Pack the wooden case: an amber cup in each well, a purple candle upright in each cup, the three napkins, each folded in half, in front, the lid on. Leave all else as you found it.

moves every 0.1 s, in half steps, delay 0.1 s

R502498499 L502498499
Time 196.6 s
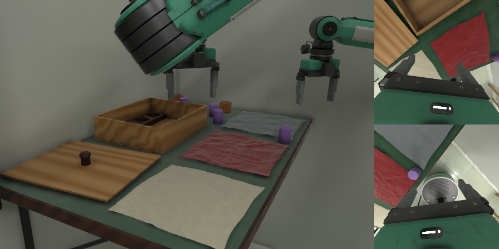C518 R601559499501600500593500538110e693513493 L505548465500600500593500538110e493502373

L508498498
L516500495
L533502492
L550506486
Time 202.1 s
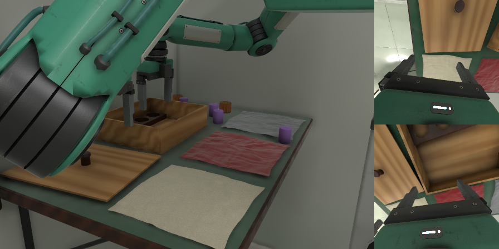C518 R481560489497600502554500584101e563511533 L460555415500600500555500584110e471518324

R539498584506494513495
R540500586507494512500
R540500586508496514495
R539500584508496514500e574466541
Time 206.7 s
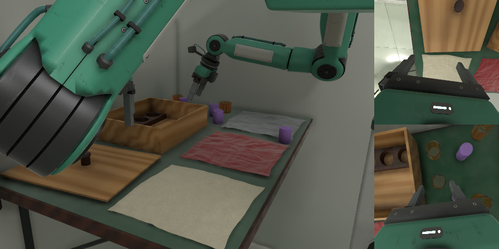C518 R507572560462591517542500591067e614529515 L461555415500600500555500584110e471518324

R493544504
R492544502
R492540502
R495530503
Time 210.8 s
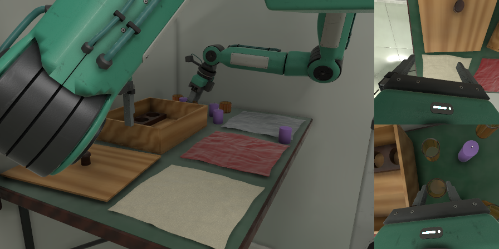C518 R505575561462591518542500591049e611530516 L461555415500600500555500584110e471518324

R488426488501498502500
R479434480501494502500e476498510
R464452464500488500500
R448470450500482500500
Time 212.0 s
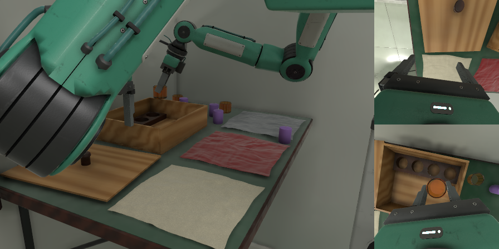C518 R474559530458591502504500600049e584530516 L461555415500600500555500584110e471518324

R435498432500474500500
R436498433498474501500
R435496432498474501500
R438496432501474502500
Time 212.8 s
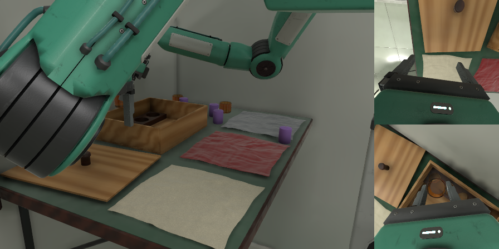C518 R447561503460591487468500595049e560527509 L461555415500600500555500584110e471518324

R490550492
R495550496
R498544497501500502500
R497536499
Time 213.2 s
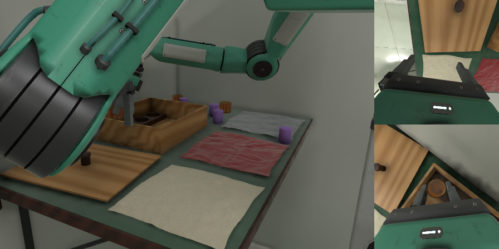C518 R444572501460591485467501594049e559528506 L461555415500600500555500584110e471518324

R498524501
R500514500
R502506499 L503498501
hold
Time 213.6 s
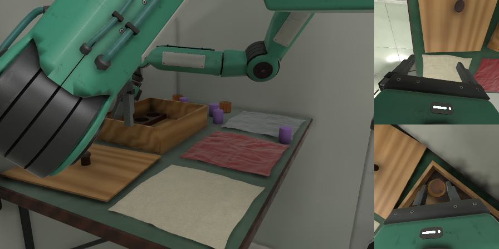C518 R444577501460590486467500594049e559528505 L461555415500600500555500584110e471518324

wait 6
R503498501
R503500501
R502506499
R499510498
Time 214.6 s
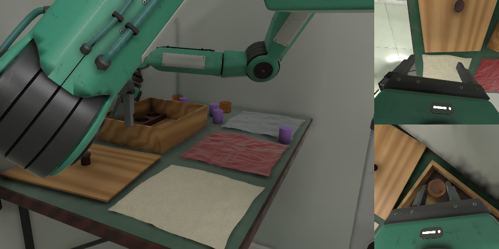C518 R444578501460590486467500594049e559528505 L461555415500600500555500584110e471518324

R499512498
R502514499
R503516501
R503516501
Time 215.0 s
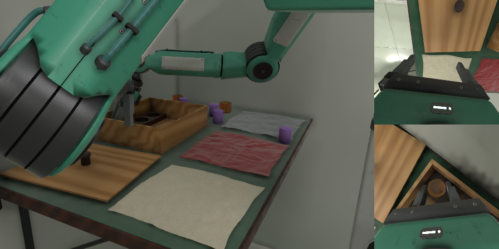C518 R443582501460590486467500594049e558529504 L461555415500600500555500584110e471518324

R503512501
R503508501
R503502501
hold
hold
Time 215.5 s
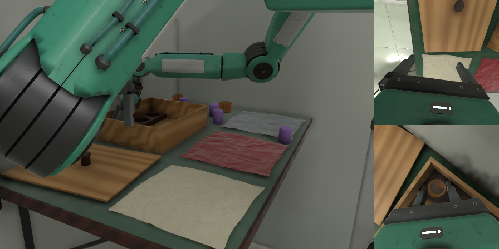C518 R443583501460590486467500594049e558529504 L461555415500600500555500584110e471518324

R503502501500500500507
hold
hold
hold
hold
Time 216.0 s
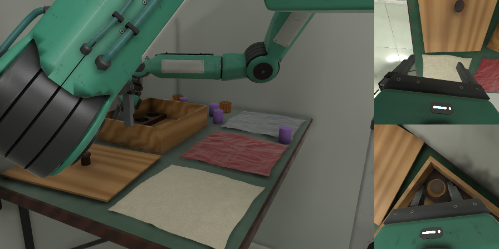C518 R443584501460590486467500594056e558529504 L461555415500600500555500584110e471518324

hold
R504490500
R505480501
R508464502
R511450503
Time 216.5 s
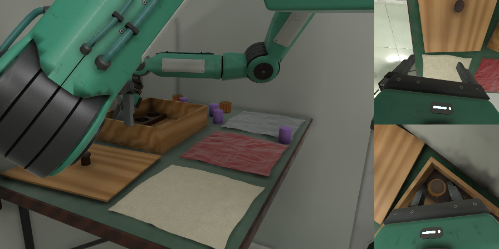C518 R444581501460590486467500594056e559529505 L461555415500600500555500584110e471518324

R514438503
R516432507
R520436518500504500500
R527446533500508500500
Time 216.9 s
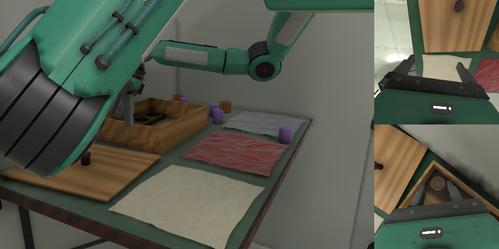C518 R447568502460590486467500594056e562528509 L461555415500600500555500584110e471518324

R535468554500516500500e525502515
R541484571500522500503
R545496578499526498500
R546498584500528500500
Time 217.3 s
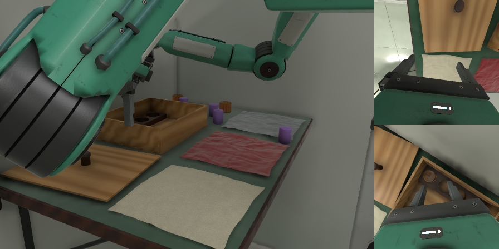C518 R454562514458590492480500598059e569528513 L461555415500600500555500584110e471518324

R548500586500528500500
R546498584500526500500
R546498584500526500500
R546500584500528500503
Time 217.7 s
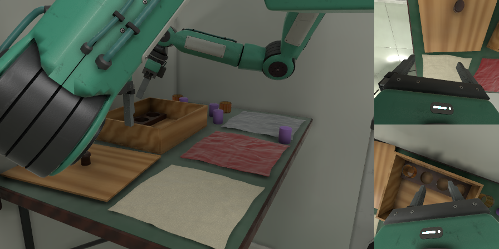C518 R463562533458591500500500600059e577528517 L461555415500600500555500584110e471518324

R546498584500528500500
R546498584500526500500
R548500586500526500500
R548500583500528500500
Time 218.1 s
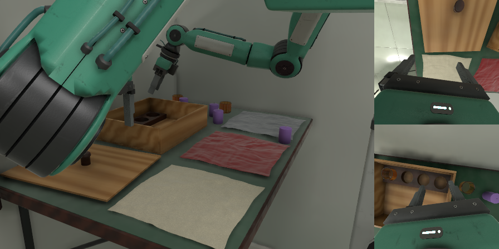C518 R473562551458591508520501598062e584527521 L461555415500600500555500584110e471518324

R546500580502526499500
R542506573502524499503
R532520556500518500500
R520534537500512500500
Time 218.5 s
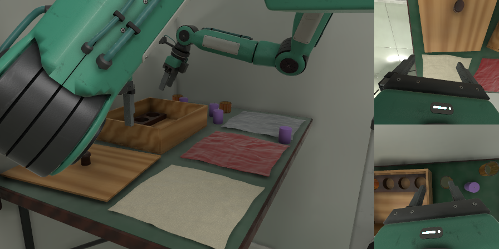C518 R482563568461591516538500593065e588526523 L461555415500600500555500584110e471518324

R509544518
R500548504
R497550502
R495546503
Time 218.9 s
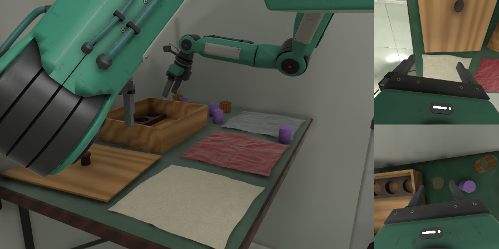C518 R483573571462591517541500591065e587527522 L461555415500600500555500584110e471518324

R494542501501502502500
R496538500
R497528499
R498516501
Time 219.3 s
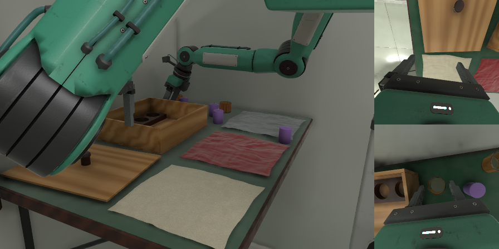C518 R482583572461591517542500591065e585528520 L461555415500600500555500584110e471518324

R500506500
hold
hold
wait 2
R501498497
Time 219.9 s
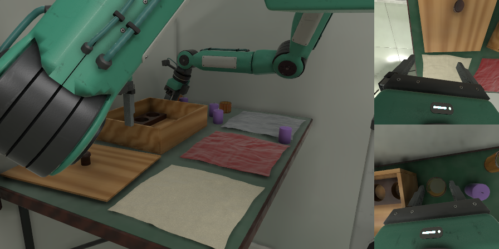C518 R481584572461590518542500591065e585528520 L461555415500600500555500584110e471518324

hold
hold
hold
R500498500500500500497
hold
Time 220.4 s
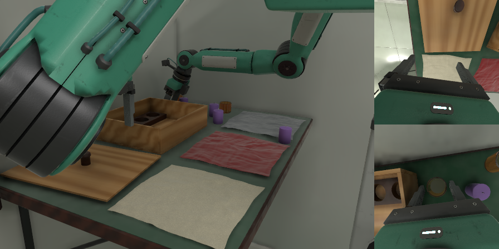C518 R481584572461591518542500591064e585528520 L461555415500600500555500584110e471518324

R502498499500500500497
R502498499500500500497
R502498499500500500497
R502498499500500500497
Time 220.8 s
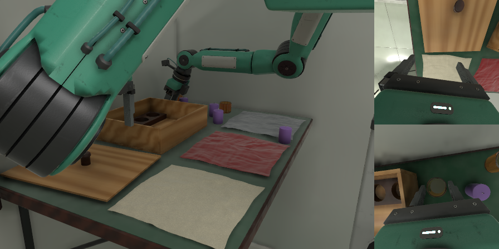C518 R481584572461591517542500591058e585528520 L461555415500600500555500584110e471518324

R501498497500500500497
R502498499500500500497
R502498499500500500497
R502498499500500500497
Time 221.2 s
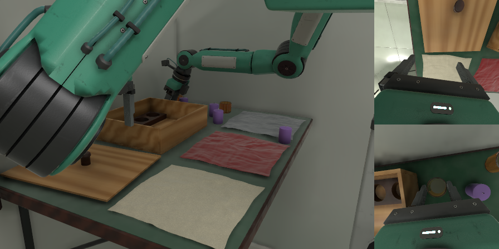C518 R481584572462591517542500591052e585528520 L461555415500600500555500584110e471518324

R502498499500500500497
R502498499500500500497
R502498499500500500497
hold
R502498499500500500497
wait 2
R503490498
R505480497
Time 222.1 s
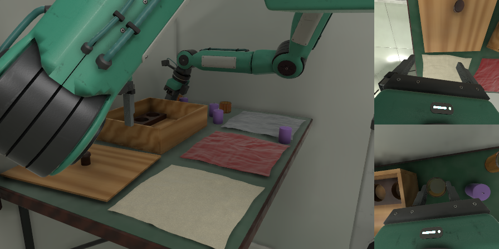C518 R481584572462591517542500591048e585528520 L461555415500600500555500584110e471518324

R507462496
R509448495
R510434497
R510430497
